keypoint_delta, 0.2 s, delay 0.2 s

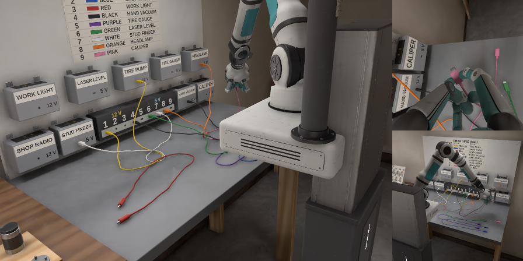R 168 368 1502, 3 77 64, -6 64 -76, 39, tips 0 28 100, 14 -2 146, 16 22 109, -16 22 108, -15 -2 147. Base. Camera 526, -2 36 93, 100 5 0

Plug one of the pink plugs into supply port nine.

R474491478456503498479506490t500500501i487501493m500500500r500500500l513501493 B500500500
